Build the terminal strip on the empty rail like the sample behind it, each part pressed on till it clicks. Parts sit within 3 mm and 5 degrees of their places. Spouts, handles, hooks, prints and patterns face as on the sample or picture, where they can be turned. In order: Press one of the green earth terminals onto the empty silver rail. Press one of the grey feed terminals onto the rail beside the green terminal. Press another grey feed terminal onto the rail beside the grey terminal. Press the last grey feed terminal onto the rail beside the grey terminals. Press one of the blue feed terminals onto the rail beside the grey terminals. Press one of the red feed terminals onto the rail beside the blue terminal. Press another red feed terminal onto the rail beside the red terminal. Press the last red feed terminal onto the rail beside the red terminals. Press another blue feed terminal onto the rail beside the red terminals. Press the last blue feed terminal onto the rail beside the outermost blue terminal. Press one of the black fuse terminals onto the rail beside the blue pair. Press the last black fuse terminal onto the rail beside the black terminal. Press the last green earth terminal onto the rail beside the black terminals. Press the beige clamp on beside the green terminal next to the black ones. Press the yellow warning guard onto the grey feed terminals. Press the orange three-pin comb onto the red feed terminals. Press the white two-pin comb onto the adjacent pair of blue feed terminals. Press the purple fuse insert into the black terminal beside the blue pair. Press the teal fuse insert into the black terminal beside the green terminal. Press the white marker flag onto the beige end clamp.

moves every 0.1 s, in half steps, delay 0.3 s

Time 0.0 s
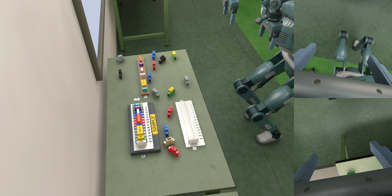C547 R606695583500600500510500401110e636652651 L637692517500600500491500600110e678652455

hold
B501501500
B503503500
B506506500
B509510500
B512514500
B516517500
B519519500
B521522500
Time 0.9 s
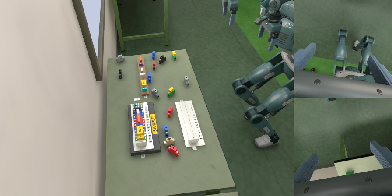C547 R603695580500600500510500401110e633652647 L634692514500600500491500600110e674652450

B523525499
B526528499
B528530500
B530532500
B531534500
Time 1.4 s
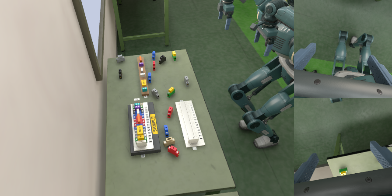C547 R594694568500600500510500401110e623652634 L624692501500600500491500600110e664652437

B533536500
B535537500
B536538499
B536539499
B537540500
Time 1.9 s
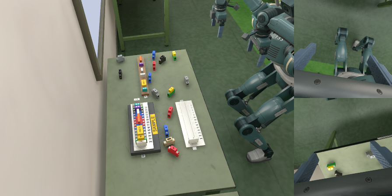C547 R579694548500600500510500401110e607652614 L610692482500600500491500600110e649652417

B538541500
B538541500
B537540499
B537539499
B536538500
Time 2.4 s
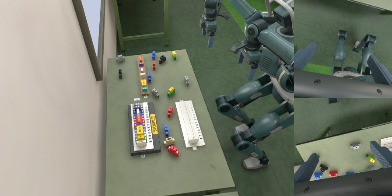C547 R561695525500600500510500400110e590652591 L592692459500600500492500600110e631652394

B535538500
B534536500
B532535499
B531533500
B529531500
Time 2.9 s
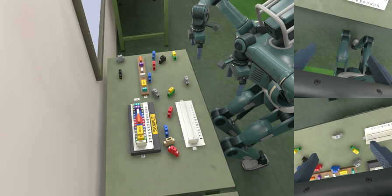C547 R544695503500600500510500400110e573652569 L574692437500600500492500600110e613652372

B526528500
B524526499
B522523500
B519520500
B516517500
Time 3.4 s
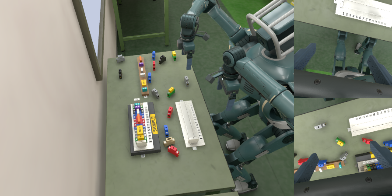C547 R530695485500600500510500400110e560652552 L560692419500600500492500600110e600652355

B513514500
B510511500
B507508500
B504505500
hold
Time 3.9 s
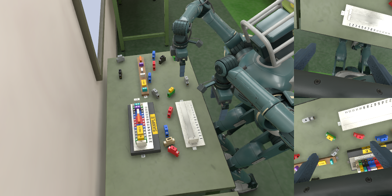C547 R522695475500600500510500400110e552652542 L552692409500600500492500600110e593652346

hold
hold
R498500507500506500460 L500500483
R495500515500514500460 L498500460
R493500522500524500460 L496502439
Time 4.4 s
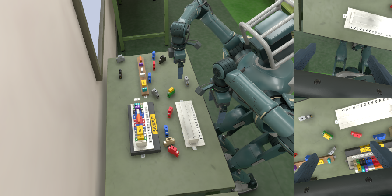C547 R521695473500600500510500400110e551652541 L551692407500600500492500600110e592652344

R491500527500530500460 L495502425e528538461
R491500531500534500460 L496500412e534544461
R489500534500536500466 L495500403e534548461
R488500535500536500500 L494500401e530548467
R488502535500536500500 L493500402e527546470
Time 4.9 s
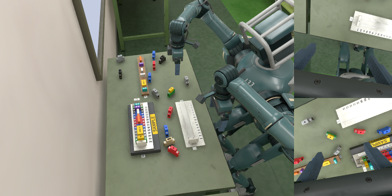C547 R519695479500600500491500400077e553652545 L550692393500600501492499600110e598661336

R488514537500536500500 L495500403e527542477
R488528537500536500500 L494502406e530526484
R489552534502536499500 L496500429e527510492
R489574532502534499500 L496498450e520500497
R491594527500526500500 L495500448500502500500e521498498
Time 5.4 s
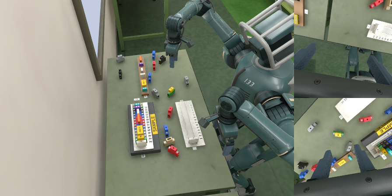C547 R516697488500600499459499409047e556654551 L549692367500600501491499600110e606672328

R494602519501518502500 L495502442e522498500
R496606512501514502500 L499500458e515498501
R497600508500510500500
R498576505
R499554503e492514501 L498500501
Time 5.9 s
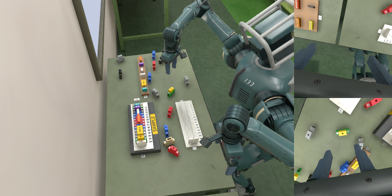C547 R514719495500600500438500422047e555661558 L547692351500600501492499600110e611672328

R501556502e491512499
R501564502
R501546502500502500500
R500518500
hold
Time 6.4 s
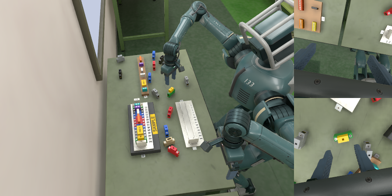C547 R513740496500600500435500424047e551667558 L547692351499600501492499600110e611672328

hold
R500512496500498500500
R502524493
R503536492
R502538495
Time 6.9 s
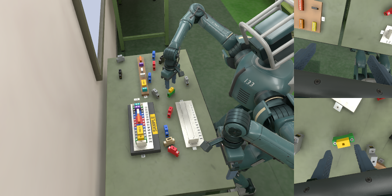C547 R513742496500600500434500424047e550668558 L547692351499600501492499600110e611672328

R501526497
R500510500
hold
hold
R500498500500500500472
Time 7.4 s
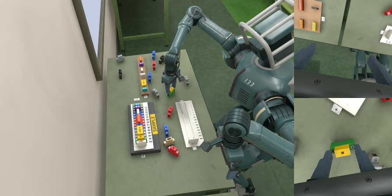C547 R514750494500600500435500424047e548671557 L547692351499600501492499600110e611672328

hold
hold
hold
hold
hold
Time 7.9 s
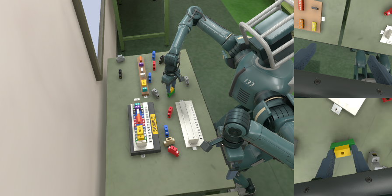C547 R514750494500600500435500424030e548671557 L547692351499600501492499600110e611672328

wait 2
R500480496
R504460488500502500500
R510446464501510502500e502466478
R517446438500518500500e494458455
R523456414500526500500e484460435
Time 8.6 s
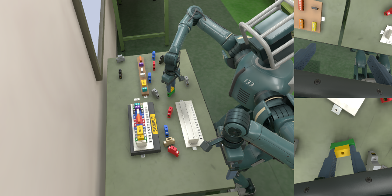C547 R514746493500600500435500424029e549669557 L547692351499600501492499600110e611672328

R528468399500530500500e478464421
R530480392498532501500e479468412
R531488390498532501500e481474406
R531496390498532501500e486480401
R531500390498532501500e489486399
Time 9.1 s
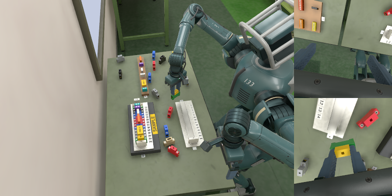C547 R520736471500600500419500441029e545659539 L547692351499600501492499600110e611672328

R529502391498532501500e495490397
R529504391497532499500e501494397
R531508390497532499500
R529510397498530501500
R521510426500522500500
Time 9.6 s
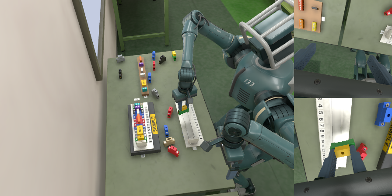C547 R529736439500600500404500471029e542656511 L547692351499600501492499600110e611672328

R513512455500514500500
R508524465498512501500
R509534462498512501500
R507526474
R503510490500502500500
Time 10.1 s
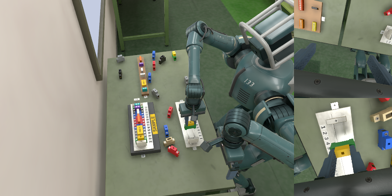C547 R533740424500600500401500487029e544658493 L547692351499600501492499600110e611672328

hold
hold
R506500487
R509500473
R508512476
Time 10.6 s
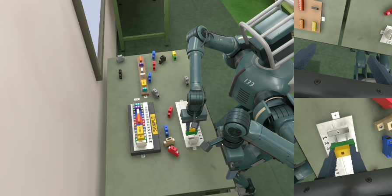C547 R534743420500600500401500490029e544660489 L547692351499600501492499600110e611672328

R502522489
R499524498
R500518500
R500520500
R501526502
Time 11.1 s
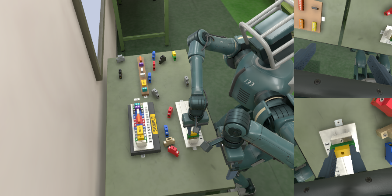C547 R535746416500600500401500490029e544663485 L547692351499600501492499600110e611672328

R501534502
R501542502
R501544504
hold
hold
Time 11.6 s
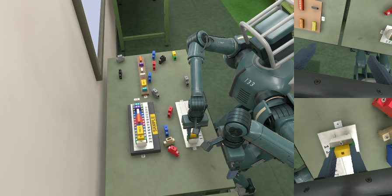C547 R535748415500600499401499490029e543664485 L548692351499600501492499600110e611672328

hold
R502528506e503504490
R502516506
R502506506
R501498504
R501496504
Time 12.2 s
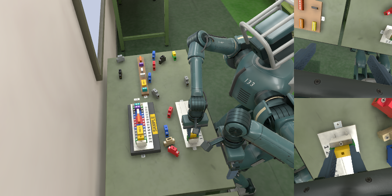C547 R535748415500600498401500490029e544663485 L547692351499600501492499600110e611672328

hold
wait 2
R501498504503500501515
hold
hold
R501500502502500499500
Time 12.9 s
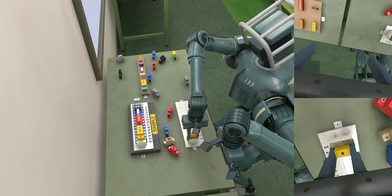C547 R535748415500600498400500490029e544663485 L547692351499600501492499600110e611672328

hold
hold
hold
hold
R498484505500502500503
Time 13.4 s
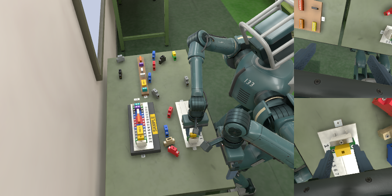C547 R535748416500600500400500490044e544663485 L547692351499600501492499600110e611672328

R492468514500506500500
R478470538500514500500
R462484564500522500500
R452494582500530500500
R451498589500532500500e495480570
R451500591500532500500e497482570
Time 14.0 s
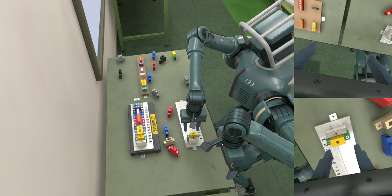C547 R531743424500600500400500500047e543659492 L547692351499600501492499600110e611672328

R449500590500534500500e498488567
R447500591502534499500
R450500592502534499500
R450500592500532500500
R449500590500532500500e494516575
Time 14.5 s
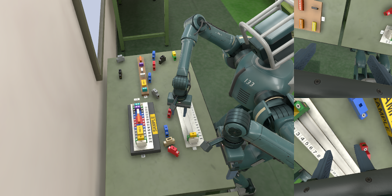C547 R516742450500600500406500533047e542656511 L547692351499600501492499600110e611672328

R449502590500534500500e489534583
R449502590502534499500e491540583
R450502592502534499500e498536574
R452500587501532502500e503532563
R463502566501524502500e503528548
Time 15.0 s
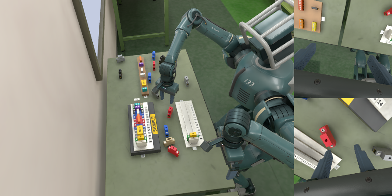C547 R504742472500600499418501557047e541661532 L547692351499600501492499600110e611672328

R473500547500516500500e501520532
R474502549502518499500
R469504554502520499500e504518528
R479504540500514500500
R490502514
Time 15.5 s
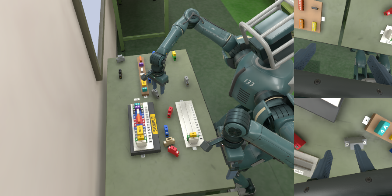C547 R495743489500600500433500574047e542667544 L547692351499600501492499600110e611672328

hold
hold
hold
hold
R501508497500504500500
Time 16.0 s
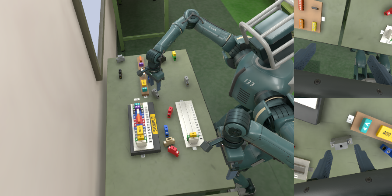C547 R492743494500600500437500578047e542670547 L547692351499600501492499600110e611672328

R500520496500506500500
R500532496
R500536496
R501526497
R500510500
hold
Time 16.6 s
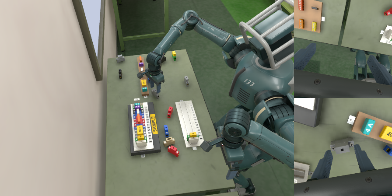C547 R492749493500600500440500580047e541672546 L547692351499600501492499600110e611672328

hold
R500500500500500500472
hold
hold
hold
hold
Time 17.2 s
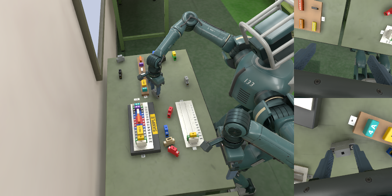C547 R492750493500600500439500580034e540672546 L547692351499600501492499600110e611672328

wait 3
R501480497
R503458492500498500500
R515440473500490500500
R528438451500480500500
R542446430500470500500
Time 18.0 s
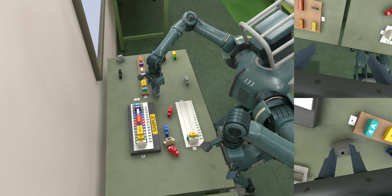C547 R492747493500600500439500579029e541671546 L547692351499600501492499600110e611672328

R551460414500464500500
R557476408500462500500e495476446
R558484405500462500500
R558492405500462500500
R556496406499462498500
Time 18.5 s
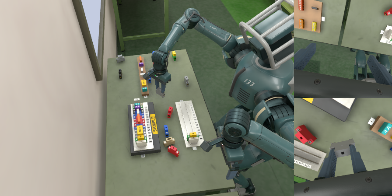C547 R502734476500600500422500563029e541664537 L547692351499600501492499600110e611672328

R556500406499462498500
R555502404500460500500
R556506406500460500500e494500423
R556510406499462498500e497502420
R556516406497462499500
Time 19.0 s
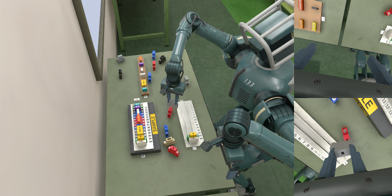C547 R518733449500600501404500528029e538662519 L547692351499600501492499600110e611672328

R554522411498464501500
R538520436500474500500
R522520464500486500500
R512534476500490500500
R512546476500490500500
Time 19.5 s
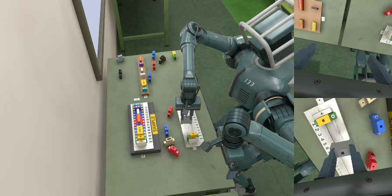C547 R531737427500600500400500498029e538665499 L547692351499600501492499600110e611672328

R509534484
R504512494498498501500
hold
hold
R500504496
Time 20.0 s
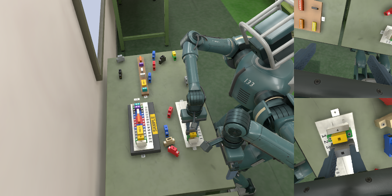C547 R534745421500600501400500490029e537669493 L547692351499600501492499600110e611672328

R502508489
R501512491
R501514497
R500520500
R501526502
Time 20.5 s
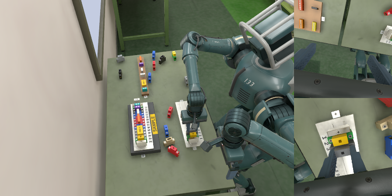C547 R535746420500600500401500490029e537670492 L547692351499600501492499600110e611672328

R501534502
R501542502
R501542502
R501540502
R501528502
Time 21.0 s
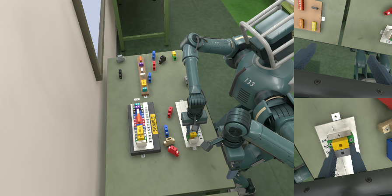C547 R535748420500600499400500490029e537671492 L548692351499600501492499600110e611672328

R501514502
R501504502
R501498502
R501496502
hold
